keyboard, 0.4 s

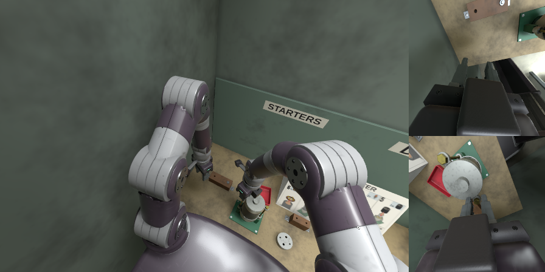R 175 703 276, 1 100 0, -80 1 -59, 22. L -10 706 378, 0 100 -1, 58 0 -81, 42. Base. Camera 927, 0 75 66, 100 0 0

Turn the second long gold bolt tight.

R> d1 q47
